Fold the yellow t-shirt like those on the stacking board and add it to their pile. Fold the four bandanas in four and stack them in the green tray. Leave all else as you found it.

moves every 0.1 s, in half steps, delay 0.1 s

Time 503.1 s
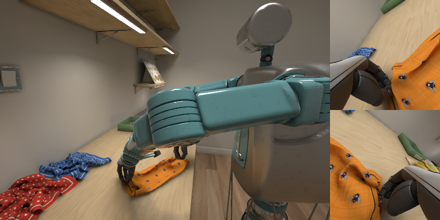C513 R519609435498600502439497579002t516543620i521557623m504562623e531533480 L461609391498600502565502424000t517455619i521442623m504439623e503522316

R502506500t499495502i500502501 Lt499504503i500499501m500498501
R502508500t499494502i500503501 L500510498t499506503
Rt499494502i500503501 L500512498i500498501m500499501
Rt499493503i500504502 Lt500505502i500497502
Rm500502502 Lt500506502i500496502
Rt499493502
Rt499492502i500504501 Lt500507502i500495501m500498501
Ri500503501m500500501 Lt499508502i500496501m500499501
R500508500
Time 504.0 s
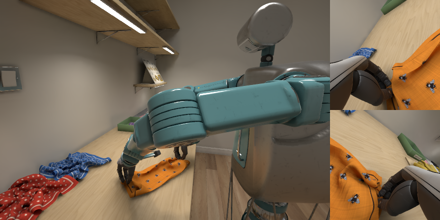C513 R519608435498600502439497579007t515539622i521560624m504561624e531533480 L461608391498600502565503424005t516460622i521442624m504439624e503522316

Rt500492502i501502501 Lt499509503i500497502
Rt500492502m500501501 Lt499510503i500497502m500499502
Rt500491502i501502501 L503512497t499511503i500496502
Lt500511502
Rt500491503i500502501 Lt500510502i501496501
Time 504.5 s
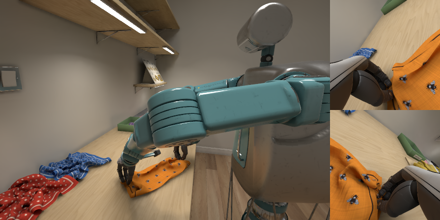C513 R519608435498600502439497579010t515535623i521561625m504561625e531533480 L461608391498600502565503424011t515465624i521439625m504439625e503522316

Rt500491503m500502501 Lt500510502
Rt500495502i500499501m500499501 Lt500503501i500501500m500502500
R502510500t500502501i500495500m500495500 Lt500497501i500506500m500506500
Rt500503501i500493500m500494500 L501514496
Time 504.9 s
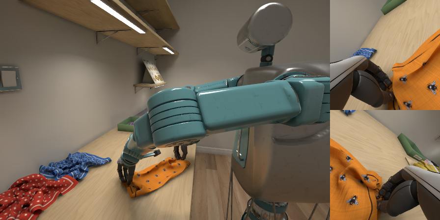C513 R519608435498600502439497579012t515535624i521562626m504562626e531533480 L461608391498600502565503424014t515467624i521438626m504439626e503522316

R502508500t500504500i500493499m500494499 L501512496t500495500i500507499m500506499
Rt500505500i500493500m500494500 Lt500494500i500507500m500506500
Rt500505500i500493500m500495500 Lt500494500i500506500m500506500
Rt500505500i500493499m500495500 Lt500493499i500506499m500505500
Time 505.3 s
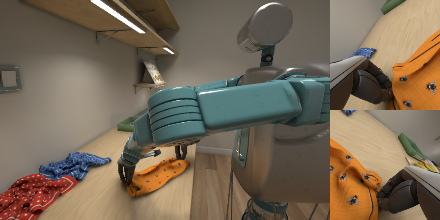C513 R519608435498600502439498579001t515538625i521554626m504555625e531533480 L461608391499600501565502424003t515464625i521445626m504446625e503522316

Rt500500499i500494498m500494499 L499510498m500502499
Rt500504498i499496498m500499499 Lt501490497i499507498m500503498
Rt500510497i498492497m500498498 Lt502485495i499510496m500505497
R500508502t501516495i498490496m500498498 Lt502483494i498512496m500506497
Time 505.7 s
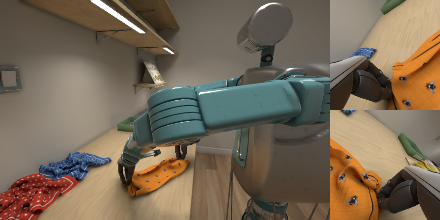C513 R519608435498600502439498579000t515538625i522552626m504550625e531533480 L461608391499600501565502424000t515462625i521449626m504448626e503522316

Rt501517495i499488496m500496498 L500508500
hold
L500510500
hold
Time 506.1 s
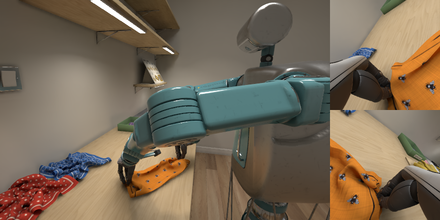C513 R519608435498600502439498579000t515540625i523551626m504549625e531533480 L461608391498600501565502424000t514461625i520449626m503450625e503522316

Rt501516494
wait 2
R500504502 L498506500
R500498502 L498500500
R500488502 L500492500
R500480502 L500482500
R500476500 L500474500
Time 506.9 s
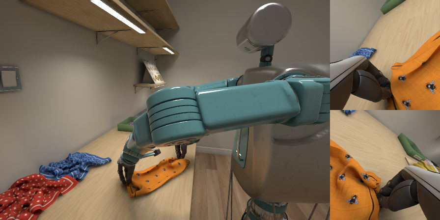C513 R519607435498600502439498579000t515541625i523551626m504549625e531533481 L461607391499600501565502424000t514461625i520449626m503450625e503521316

R500476500 L500474500
R500476500 L498476500
R500476500 L500478500
R500482500 L500482500
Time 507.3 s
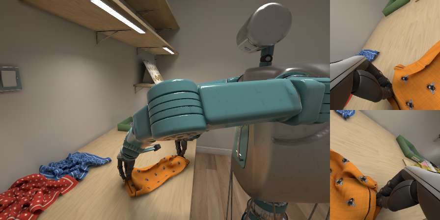C513 R519602435498600502439498579000t515541625i523551626m504549625e531530482 L461602391499600501565502424000t514461625i520449626m503450625e503518314

R500488500 L500486500
R500494500
hold
hold
